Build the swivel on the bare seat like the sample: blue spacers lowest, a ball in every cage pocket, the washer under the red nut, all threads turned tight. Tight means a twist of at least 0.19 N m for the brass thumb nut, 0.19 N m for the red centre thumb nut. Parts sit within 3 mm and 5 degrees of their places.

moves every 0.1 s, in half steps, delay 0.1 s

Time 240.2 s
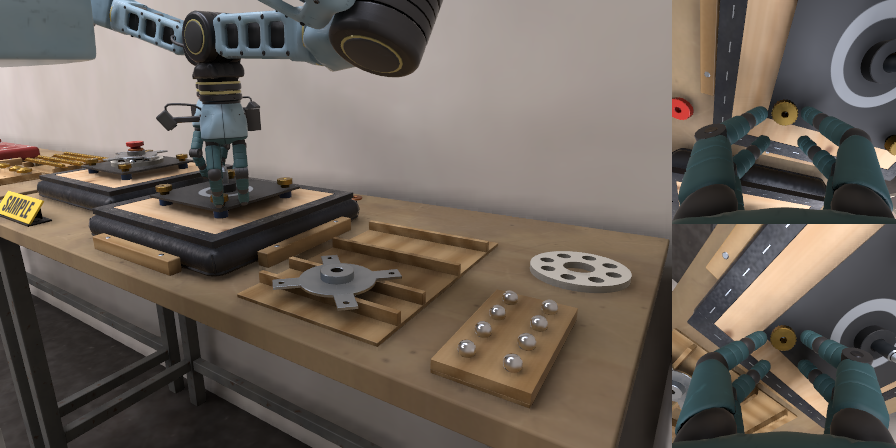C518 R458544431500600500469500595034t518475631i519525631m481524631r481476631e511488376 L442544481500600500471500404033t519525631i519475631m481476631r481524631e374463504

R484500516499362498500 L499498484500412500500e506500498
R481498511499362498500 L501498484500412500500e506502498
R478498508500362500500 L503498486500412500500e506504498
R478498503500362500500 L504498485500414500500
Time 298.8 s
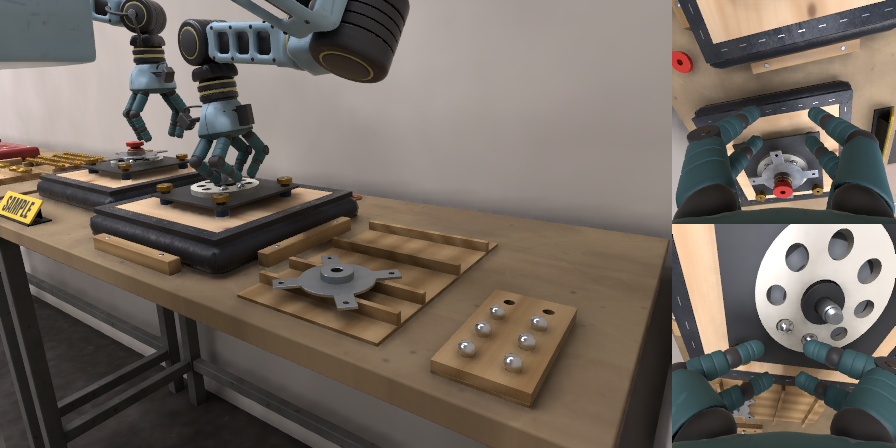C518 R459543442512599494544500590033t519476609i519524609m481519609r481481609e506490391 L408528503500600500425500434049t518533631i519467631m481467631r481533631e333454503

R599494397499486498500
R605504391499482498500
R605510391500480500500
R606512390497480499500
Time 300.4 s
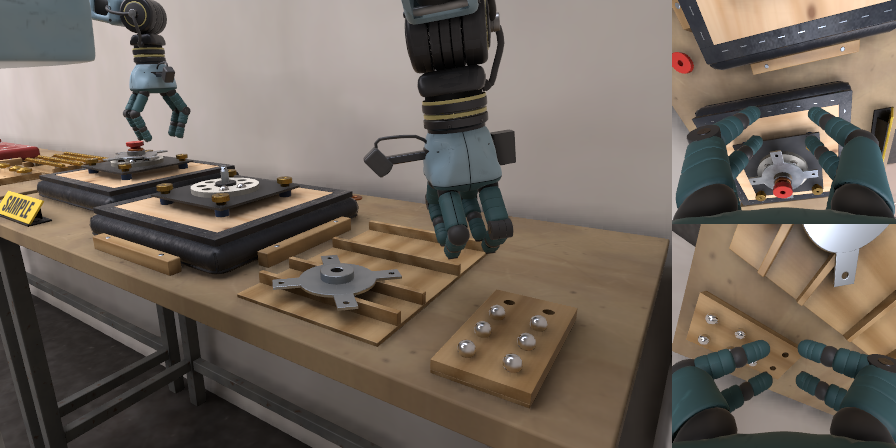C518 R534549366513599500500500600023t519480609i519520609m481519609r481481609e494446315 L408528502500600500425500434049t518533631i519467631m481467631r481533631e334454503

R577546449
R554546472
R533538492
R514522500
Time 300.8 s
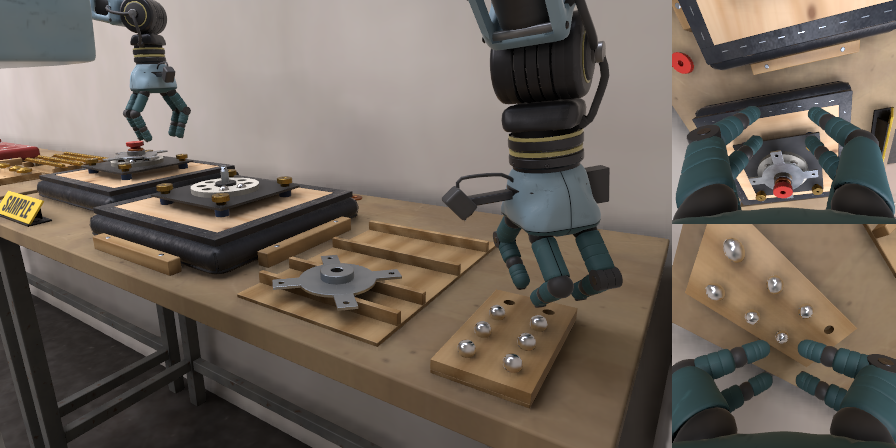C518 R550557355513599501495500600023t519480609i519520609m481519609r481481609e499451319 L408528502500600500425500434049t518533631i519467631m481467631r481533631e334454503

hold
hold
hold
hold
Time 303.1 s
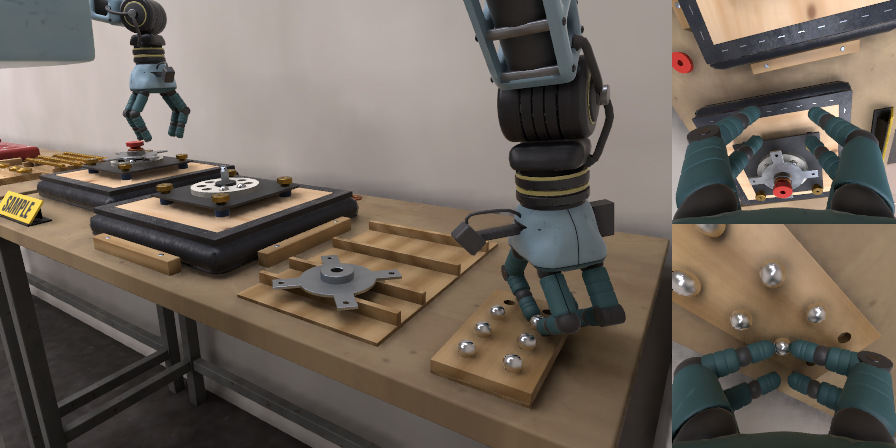C518 R551563356514599501494500600012t519484609i519513609m481511609r481490609e502454321 L408528502500600500425500434049t518533631i519467631m481467631r481533631e334454503

Rm500495500r500505500
Rt500500501i500499500m500499499r500500499
Rt500502500i500496499m500498498r500502498
Rt500503498i500493497m500496495r500504495
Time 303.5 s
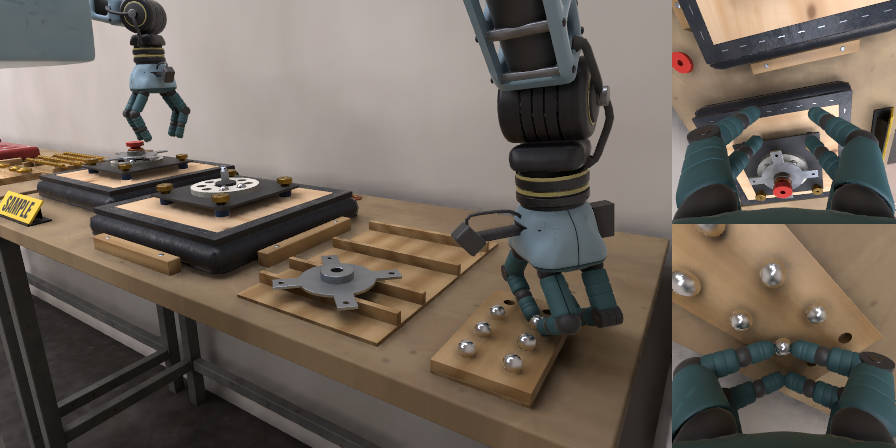C518 R551563356514599501494500600013t519485608i519514608m481507609r481493609e502454321 L408528502500600500425500434049t518533631i519467631m481467631r481533631e334454503

Rt500504498i500493496m500495495r500506495
R499496498i500493496m500495496
R497486499500502500500i500494497r500505497
R495470503e484490484
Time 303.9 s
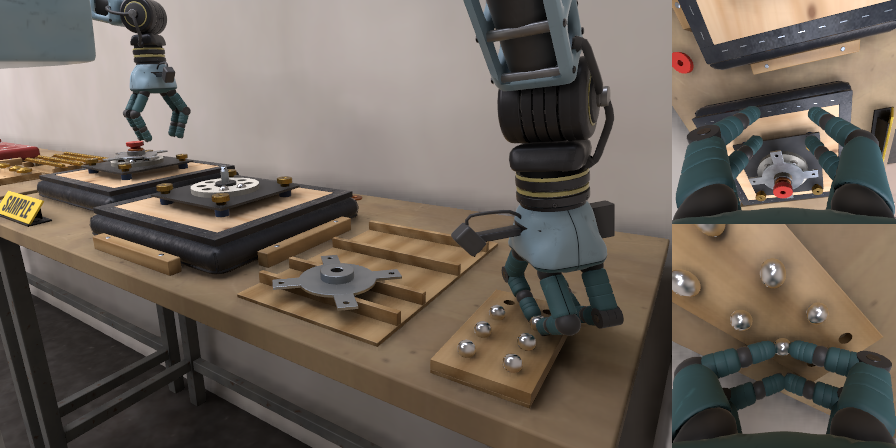C518 R551563355514599501494500600010t519486608i519512607m481506607r481494607e502454321 L408528502500600500425500434049t518533631i519467631m481467631r481533631e334454503

R484456511502502499500
R458450531502506499500
R430450553500514500500
R406458575500526500500
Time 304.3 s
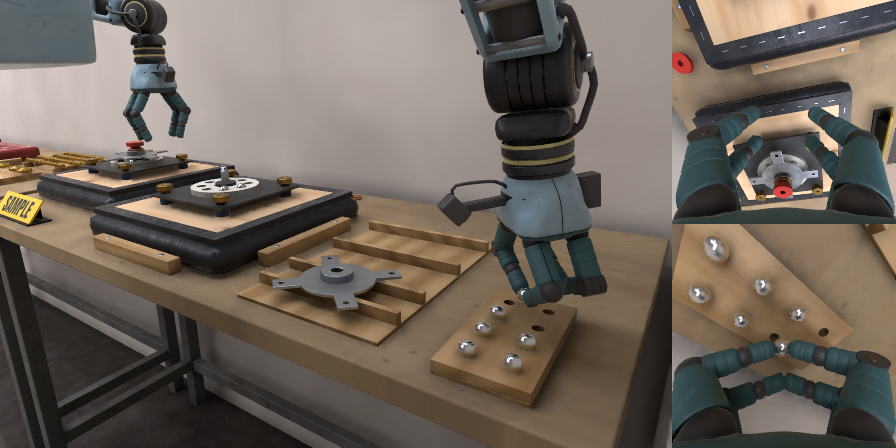C518 R547556359515599501497500600010t519486608i519512608m481506607r481494607e498451318 L408528502500600500425500434049t518533631i519467631m481467631r481533631e334455503

R392466587500538500500
R387472593501548502500
R387476593501554502500
R384480593501556502500
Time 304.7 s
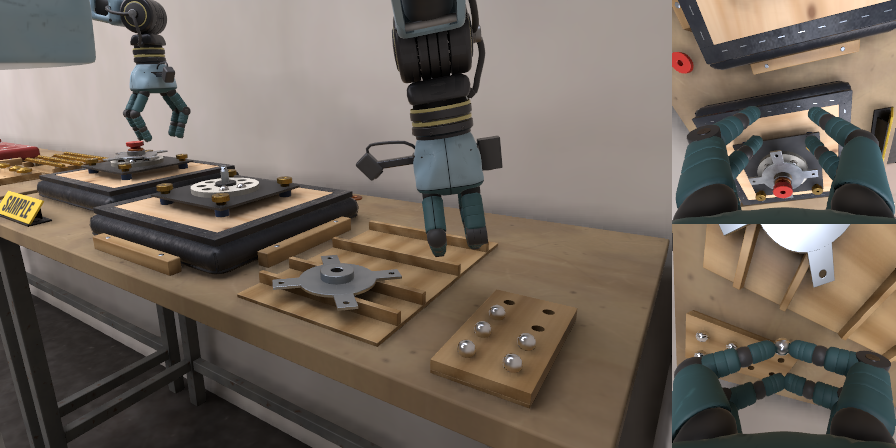C518 R528549375514599497521500598010t519486608i519512608m481506607r481494607e498450318 L408528502500600500425500434049t518533631i519467631m481467631r481533631e334455503

R384480593501558502500
R385480594501558502500
R385480594501558502500
R387480593500556500500
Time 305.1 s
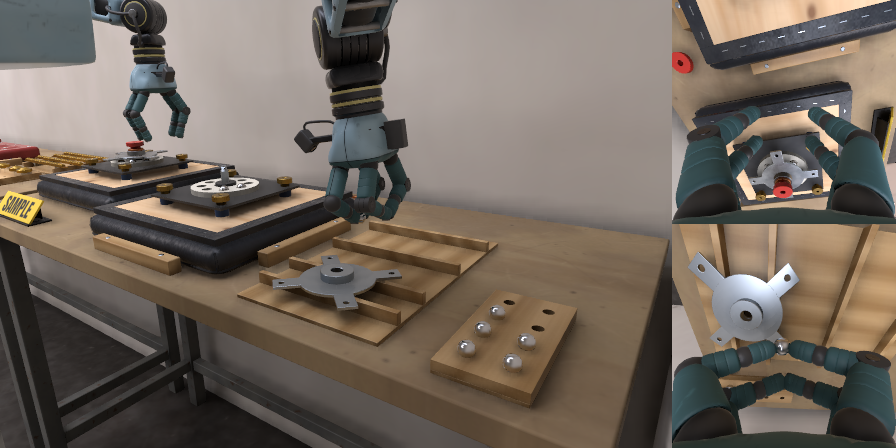C518 R507546392512599492555500584010t519486608i519512608m481506607r481494607e505458325 L408528502500600500425500434049t518533631i519467631m481467631r481533631e334455503

R386480591500556500500e550574614
R386480591501558502500e540570631
R386480591503558501500e528566642
R386480591501558502500e510566648
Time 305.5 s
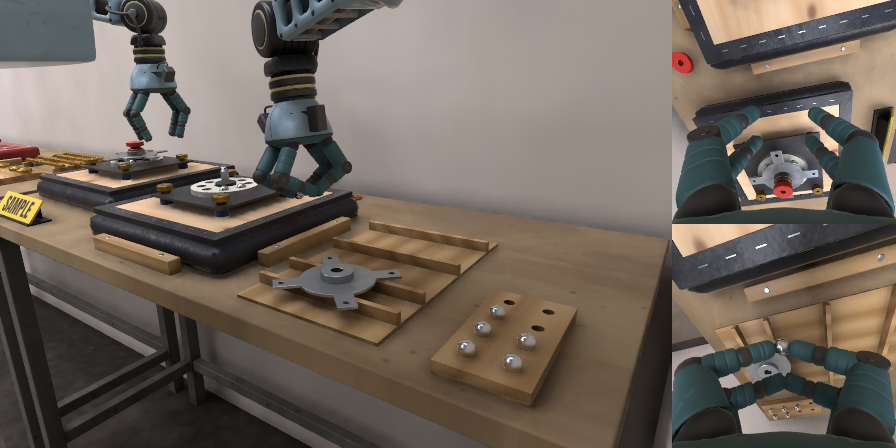C518 R486542409509599488581500559010t519486608i519512608m481506607r481494607e514471345 L408528502500600500425500434049t518533631i519467631m481467631r481533631e334454503

R385480590501556502500e493564651
R386480591501556502500e478558647
R386482591503554501500e459552645
R385488590503546501500e446544640
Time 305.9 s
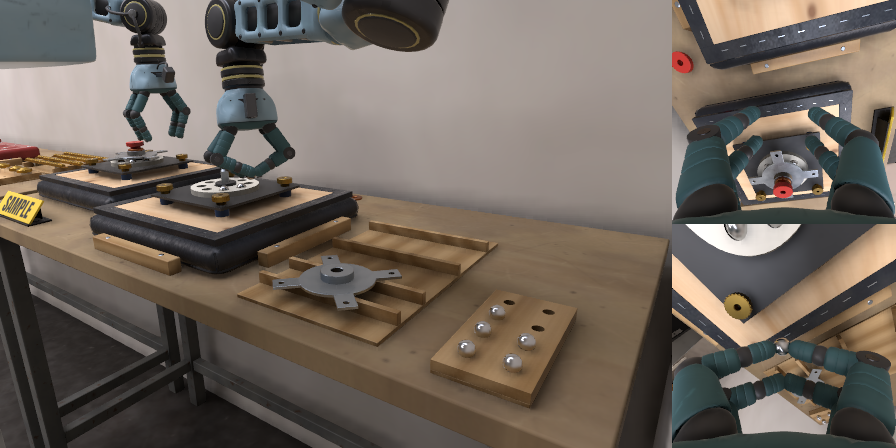C518 R466539426504599486596500527010t519486608i519512608m481506607r481494607e514483373 L408528502500600500425500434049t518533631i519467631m481467631r481533631e334454503

R389498586503536501500
R411524569501522502500
R438546548501512502500
R467554523
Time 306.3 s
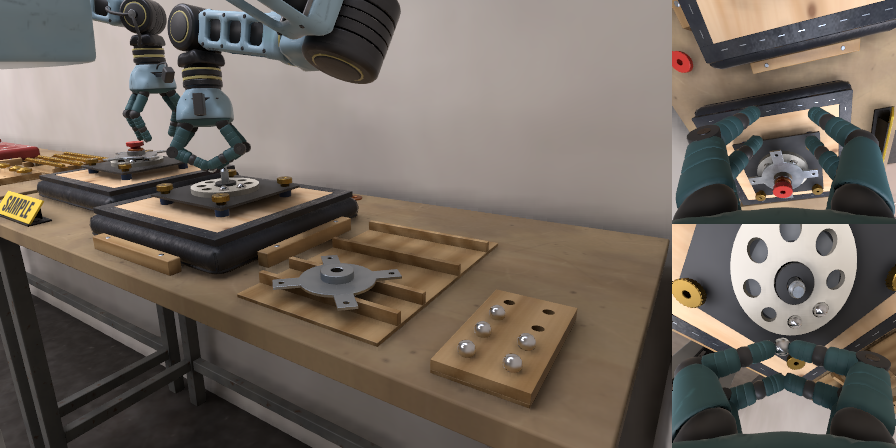C518 R446542442502599485600499506010t519486608i519512608m481506607r481494607e501492398 L408528503500600500425500434049t518533631i519467631m481467631r481533631e334454503

R488546508
R499528498
hold
R502504496503500501500
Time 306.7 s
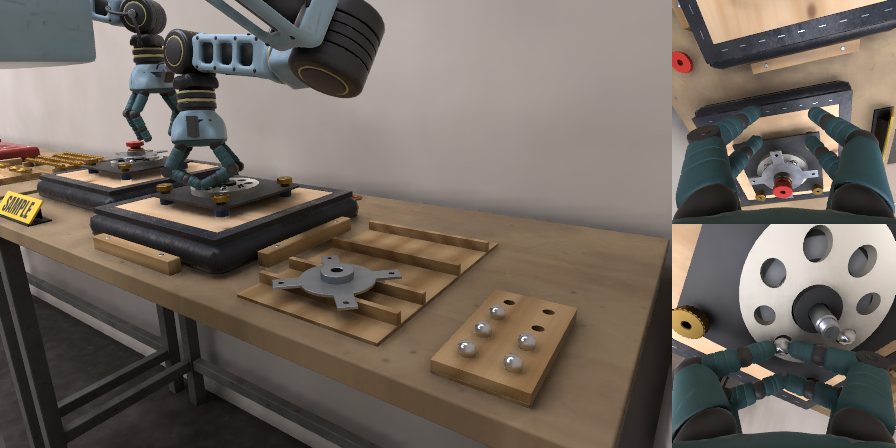C518 R444548443501599485600500506010t519486608i519512608m481506607r481494607e499494399 L408528502500600500424500434049t518533631i519467631m481467631r481533631e334454503

hold
hold
Rt500503499i500495498m500496498r500503498
Rt500501499i500498499m500499499r500501499
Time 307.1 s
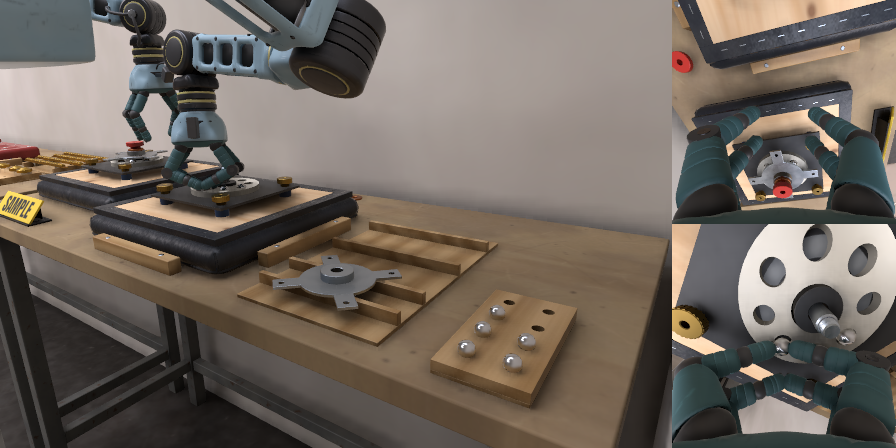C518 R444548443501599486600500506010t519486608i519512608m481506607r481494607e500494398 L408528502500600500425500434049t518533631i519467631m481467631r481533631e333454503

Rt500499500i500501500m500501500r500499500
R499500496t500497500i500503500m500503500r500497500
Rt500495501i500505500m500505500r500495500
R499498496t500492501i500508500m500511501r500489501
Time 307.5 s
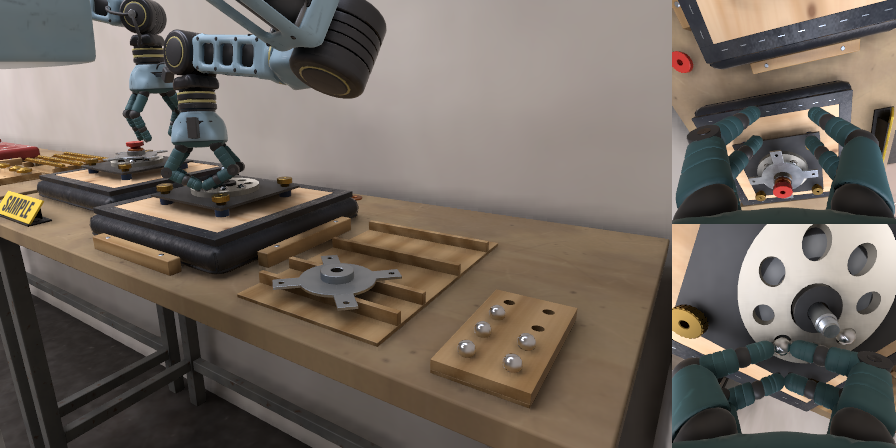C518 R444548443501599486600500506013t519484608i519513608m481508607r481492607e500494398 L408528502500600500425500434049t518533631i519467631m481467631r481533631e334454503

R504482495t500492501i500508500m500510501r500489501
R510466490500498500500t500493501i500507501m500508501
R537460469500488500500t500500501i500502501
R568464443500476500500t500504501i500499501r500498501
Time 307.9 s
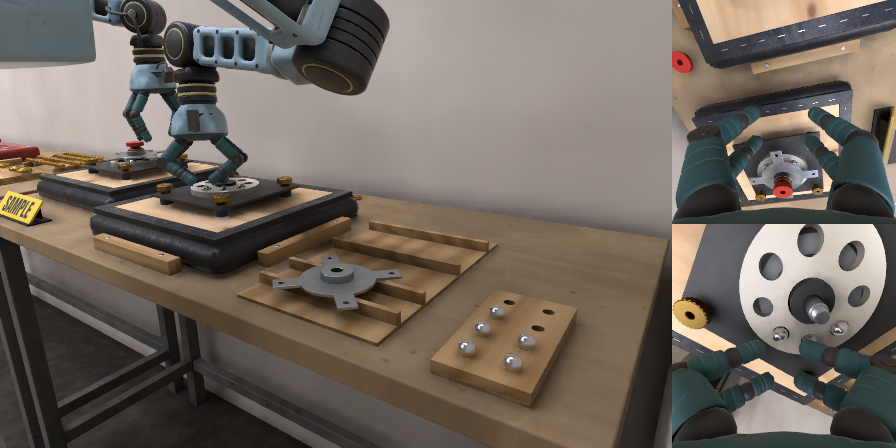C518 R447543441501599487600500508030t519476609i519522609m481518609r481481608e502493396 L408528503500600500425500434049t518533631i519467631m481467631r481533631e333454503

R596478424500454500500t500505500
R609494412500434500500e563446383
R617506409497420499500m500501500e555438372
R617510409497414499500
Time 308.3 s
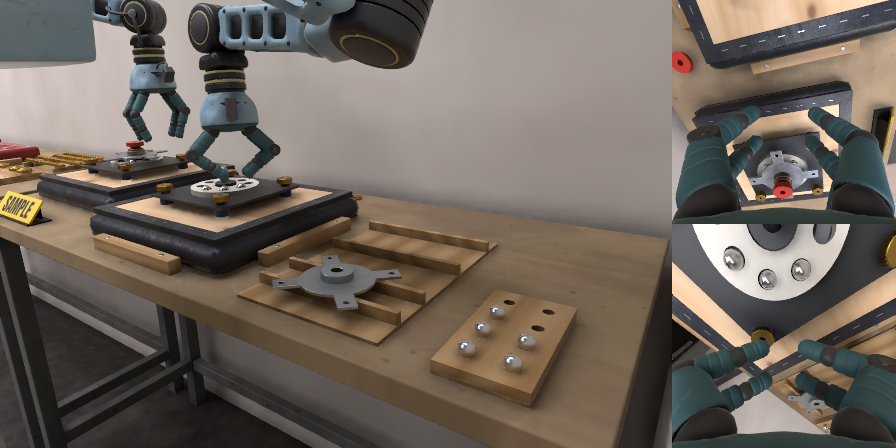C518 R463541428505599489593500537024t519480609i519520609m481519609r481480609e511487382 L408528502500600500425500434049t518533631i519467631m481467631r481533631e333454503

R617512409499412498500
R616510407499412498500
R614510404498414497500
R611510401498416497500
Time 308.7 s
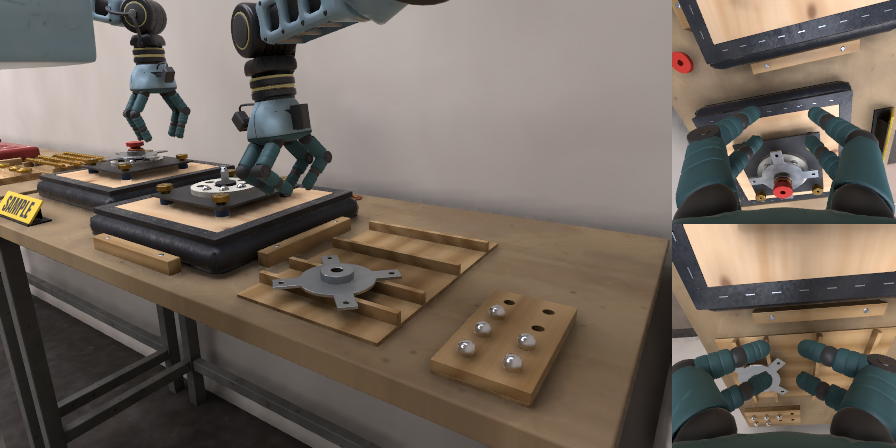C518 R484543412510599493560499580023t519480609i519520609m481520609r481480609e516475355 L408528502500600500425500434049t518533631i519467631m481467631r481533631e333454503

R606512397499416498500
R604510394499414498500
R602510391499414498500
R599510390499412498500
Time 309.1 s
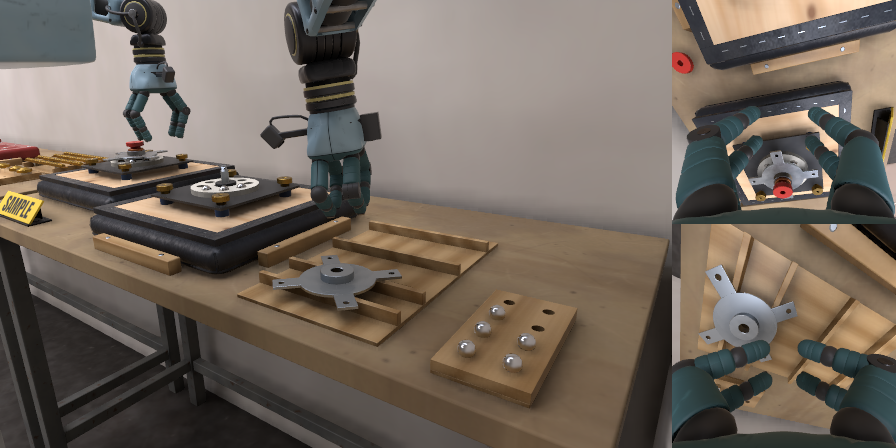C518 R506545391513599500504499600023t519480609i519520609m481520609r481480609e503457323 L408528502500600500425500434049t518533631i519467631m481467631r481533631e334454503

R599512390499410498500e430442437
R600514392501410497500e442454455
R601518396501418497500e463470475
R602526405499430496500e488486494
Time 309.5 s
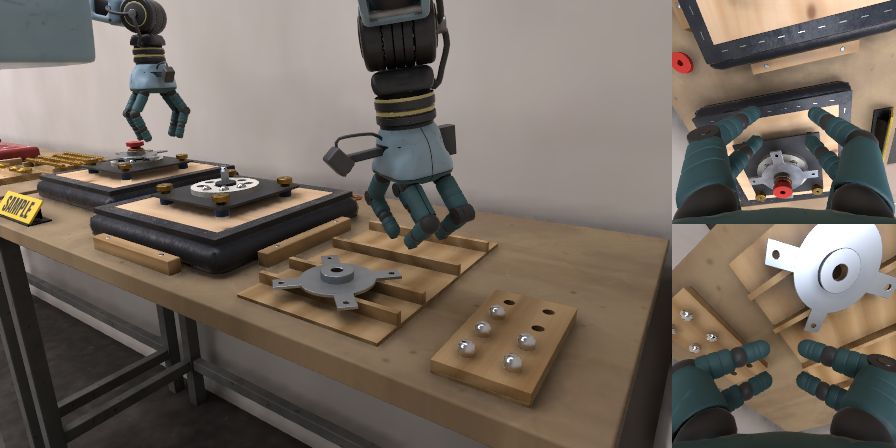C518 R523548374511599507456499590023t519480609i519520609m481520609r481480609e494448314 L408528502500600500425500434049t518533631i519467631m481467631r481533631e334454503

R591540432498450497500e514510510
R576548462499470498500
R549546490499486498500
R526538506
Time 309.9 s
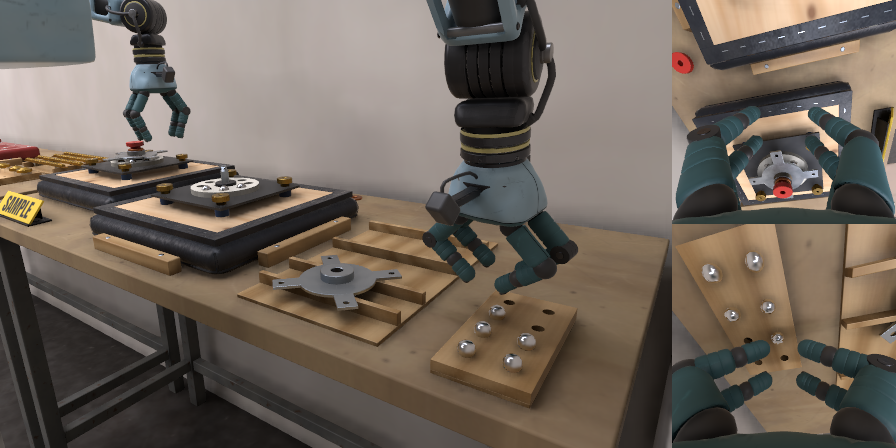C518 R539555363510599510433499574023t519480609i519520609m481520609r481480609e494449315 L408528502500600500425500434049t518533631i519467631m481467631r481533631e334454503

R510522510
hold
hold
hold
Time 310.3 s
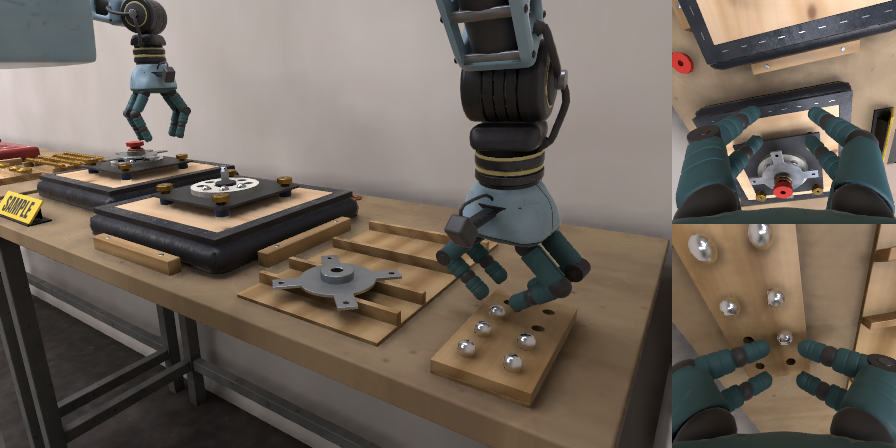C518 R541559364510599510432500573023t519480609i519520609m481520609r481480609e498452318 L408528502500600500425500434049t518533631i519467631m481467631r481533631e334454503

hold
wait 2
R497512502
R498524504500498500500
R499524503
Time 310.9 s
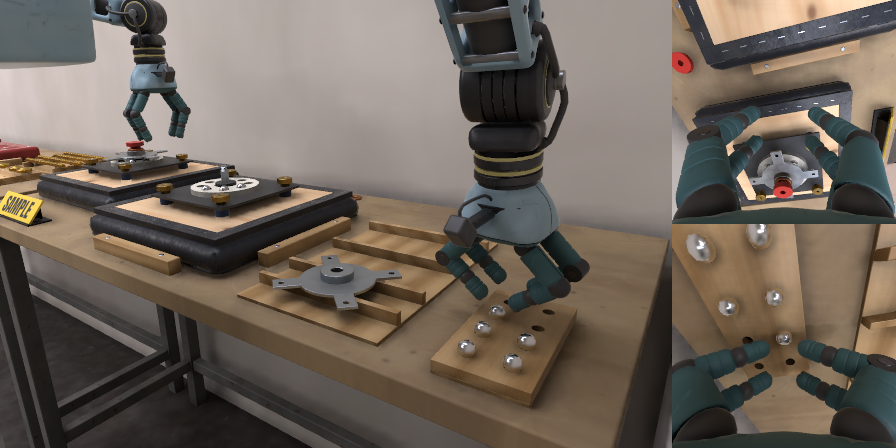C518 R541560364510599510432500573023t519480609i519520609m481520609r481480609e498452318 L408528502500600500425500434049t518533631i519467631m481467631r481533631e334454503

R498516501
R498508501
hold
R499504498
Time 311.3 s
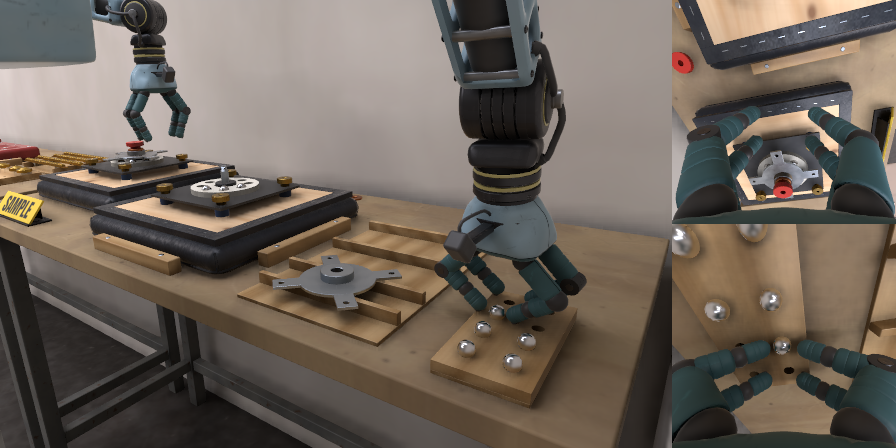C518 R541563365510599510431500573022t519481608i519519608m481520609r481480609e500454320 L408528502500600500425500434049t518533631i519467631m481467631r481533631e334454503

hold
Rt500499501
Rt500504501i500496501m500495500r500505500
R499502498
Rt500504501i500496501r500505500
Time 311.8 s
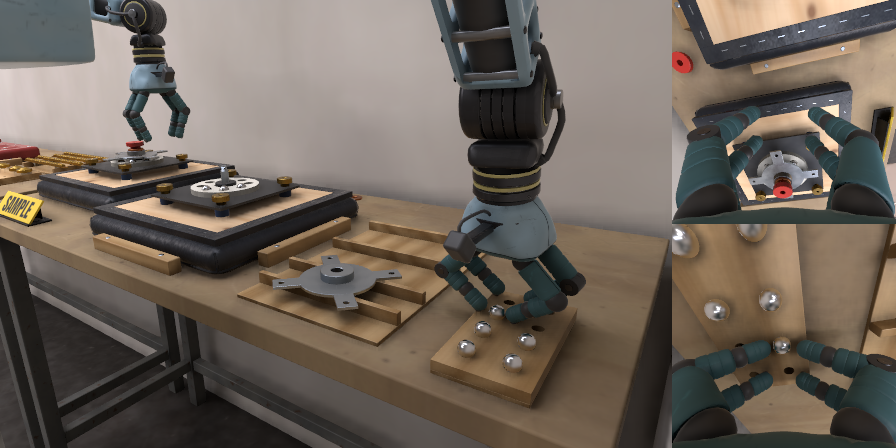C518 R541563365510599509431500573019t519482608i519518608m481518609r481482609e500454320 L408528502500600500425500434049t518533631i519467631m481467631r481533631e334454503

Rt500504501i500496501m500495501r500505500
Rt500500501i500496501m500495501r500505500
Ri500496501m500495500r500505500
Ri500501501m500495500r500505500
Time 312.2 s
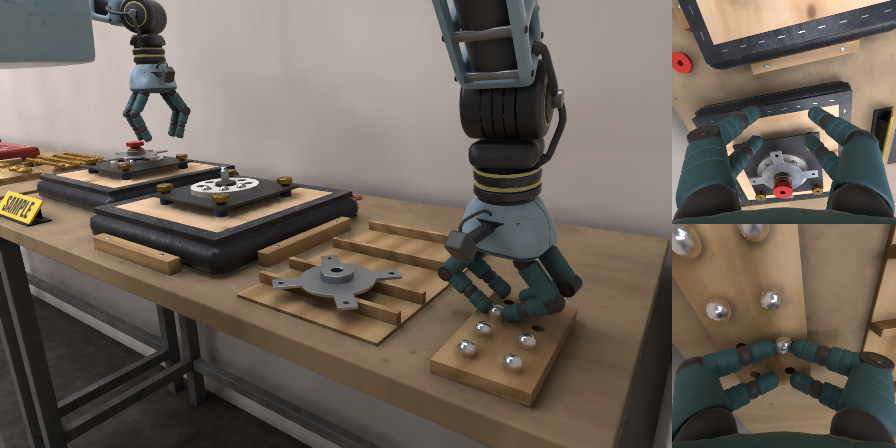C518 R541563365510599509431500573012t519485609i519513609m481512610r481489609e500454320 L408528502500600500425500434049t518533631i519467631m481467631r481533631e334454503

Rt500499500i500502500m500495500r500505500
R499504498m500495500r500505500
Ri500500501r500503499
R497502499500502500500t500501500i500497499m500498498r500502498
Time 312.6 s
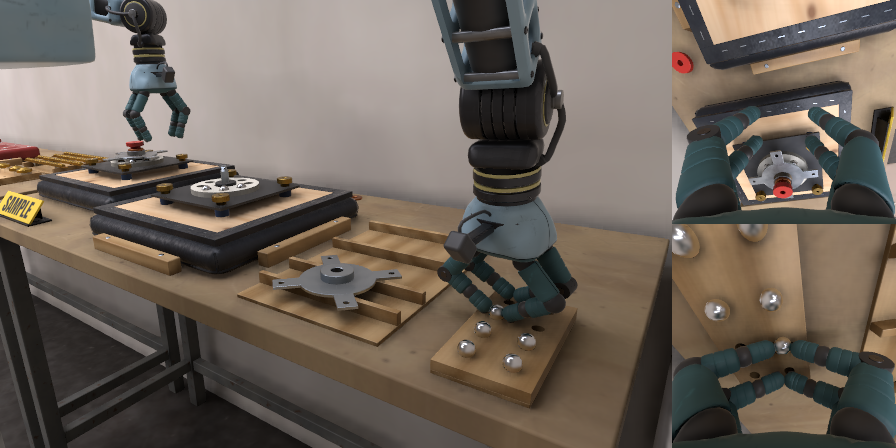C518 R542563365510599509431500573013t519485608i519514608m481507610r481493609e500454320 L408528502500600500425500434049t518533631i519467631m481467631r481533631e334454503

Rt500503499i500494498m500496496r500504496
Rt500505498i500493496m500495494r500506495
R499502498502500499500
R497496499i500494497m500495496
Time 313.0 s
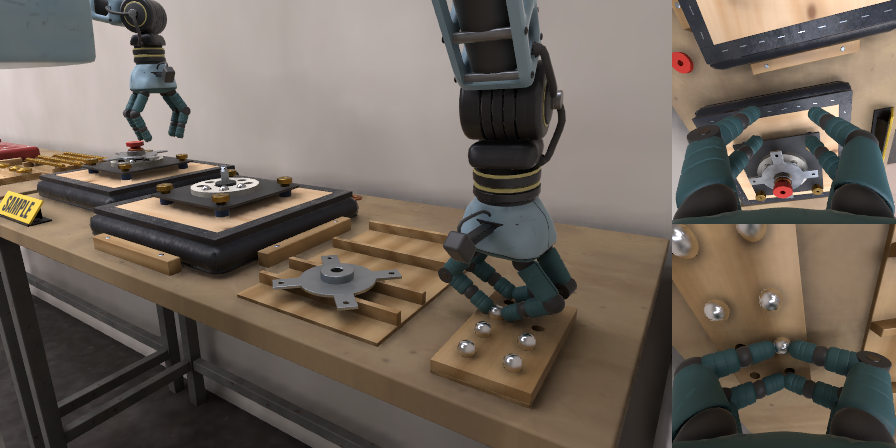C518 R541563365510599509432500573010t519486608i519512608m481506608r481494608e500454320 L408528502500600500425500434049t518533631i519467631m481467631r481533631e334454503

R497488499
R493472505
R486456515t500504498
R462448543
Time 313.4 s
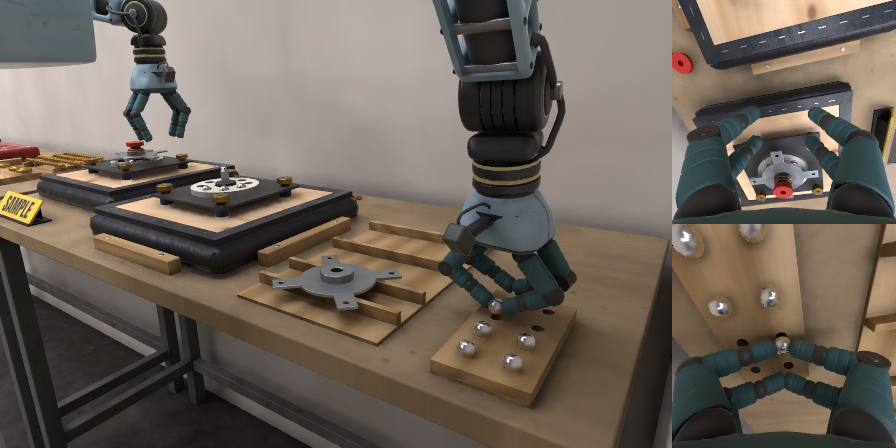C518 R541559366510599510432500573010t519486608i519512608m481506607r481495608e498452318 L408528502500600500425500434049t518533631i519467631m481467631r481533631e334454503

R439448574
R419456600
R409464611
R404470618
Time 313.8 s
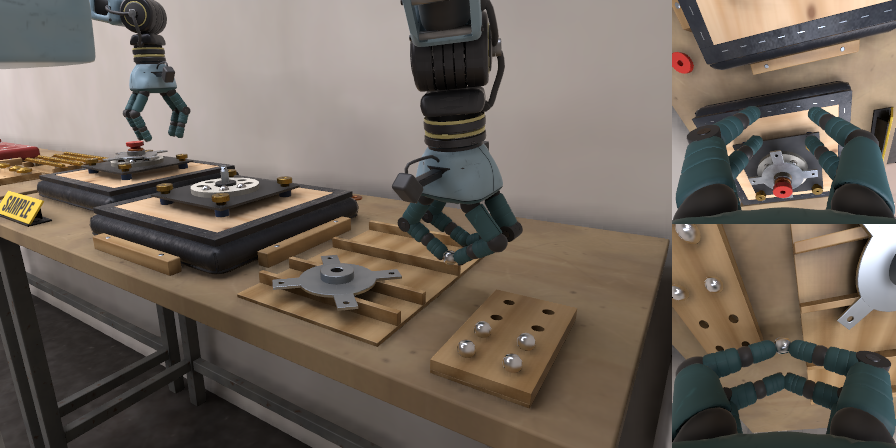C518 R530552379511599509432500573010t519486608i519512608m481506607r481495608e498451318 L408528502500600500425500434049t518533631i519467631m481467631r481533631e334454503

R404474618
R404478618
R404478618
R403478620
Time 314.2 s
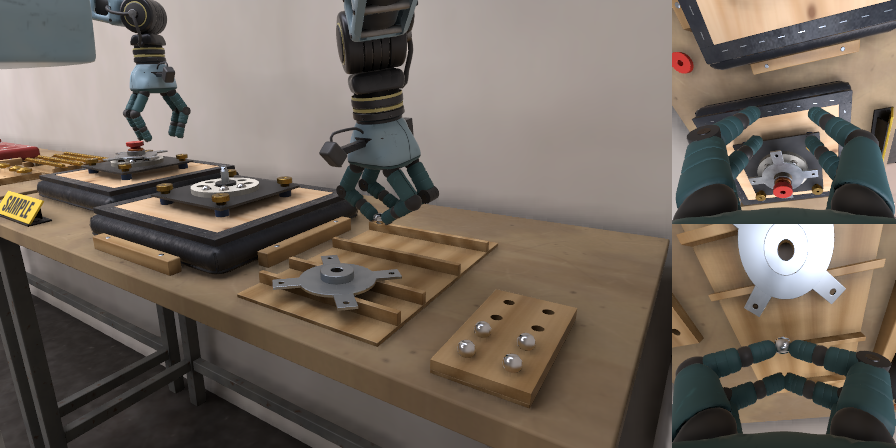C518 R510547404511599509432501573010t519486608i519512608m481506607r481495608e508461329 L408528502500600500425500434049t518533631i519467631m481467631r481533631e334454503

R403476620e551562613
R402476619e543560628
R404476618e531554644
R402478619
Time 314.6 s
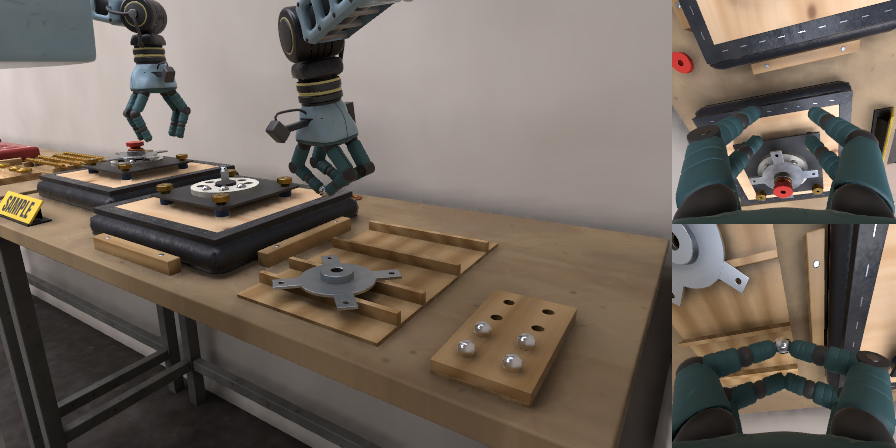C518 R495543423511599509432501573010t519486608i519512608m481506607r481495608e514470345 L408528502500600500425500434049t518533631i519467631m481467631r481533631e334454503

R402478619
R401476617
R401478617
R401484617
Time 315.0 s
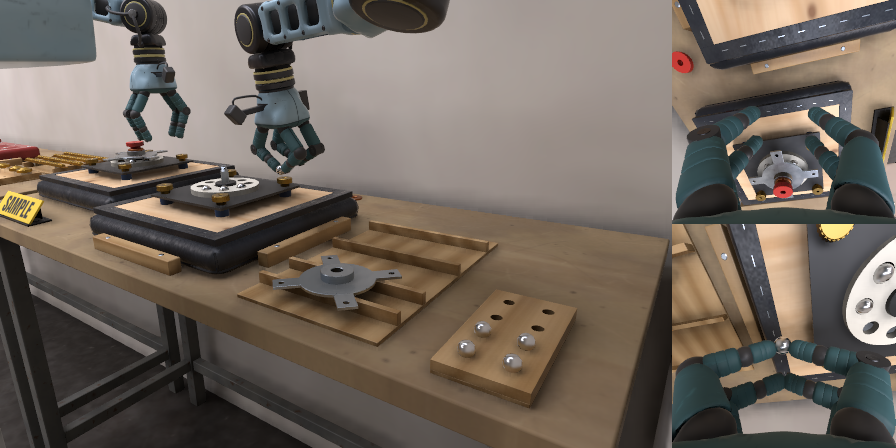C518 R478539445511599509432501573010t519486608i519512608m481506607r481495608e515479374 L408528502500600500425500434049t518533631i519467631m481467631r481533631e334454503

R406494614
R423518592
R445542568
R471552535
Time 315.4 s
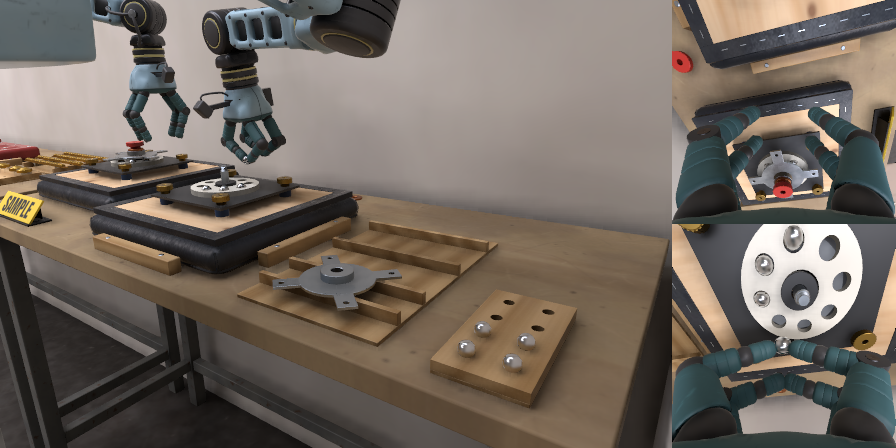C518 R462540465511599508432501573010t519486608i519512608m481506607r481495608e505484399 L408528503500600500425500434049t518533631i519467631m481467631r481533631e334454503

R489548512
R499530498
R501514497
hold
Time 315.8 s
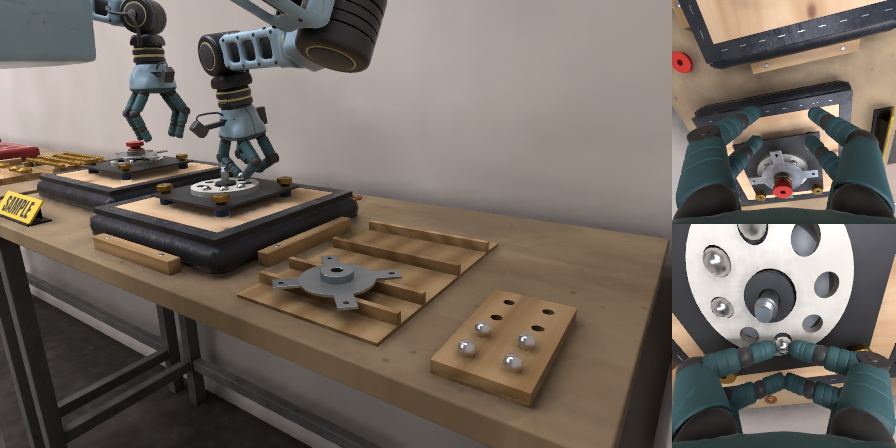C518 R459547468511599509432501573010t519486608i519512608m481506607r481495608e501488403 L408528502500600500425500434049t518533631i519467631m481467631r481533631e334454503

hold
hold
hold
hold
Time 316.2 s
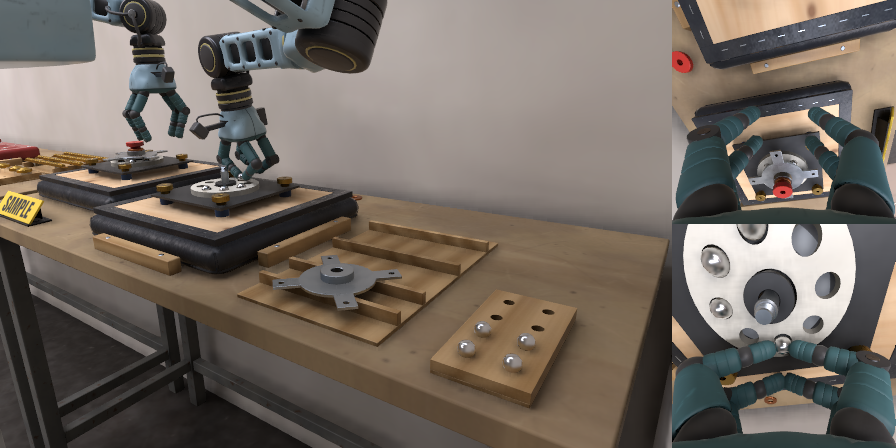C518 R459548468511599510432500573010t519486608i519512608m481506607r481495608e501488403 L408528502500600500425500434049t518533631i519467631m481467631r481533631e333454503

R504502495e504494499
hold
hold
R502502496
